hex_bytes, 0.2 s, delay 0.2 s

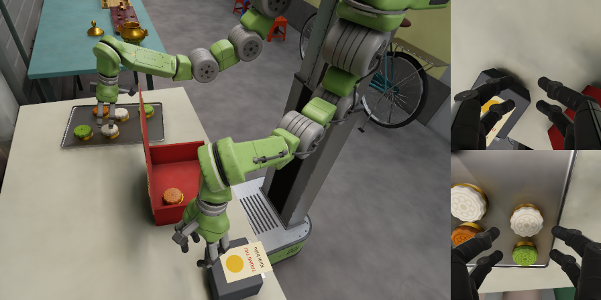R -375 642 790, -23 97 -6, 25 0 -97, 69, tips 19 -42 147, 18 42 147, -18 42 146, -18 -42 147. L -6 583 280, -12 98 -12, -77 -1 64, 30, tips 18 23 147, 18 -23 147, -18 -23 147, -18 23 146. Base. Camera 722, 6 69 72, 100 -9 0

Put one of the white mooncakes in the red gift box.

84080E8DA8008008008868008308008007D28008007D180080082F800800800800800800800C33800800800800800800800800800800800800800800800
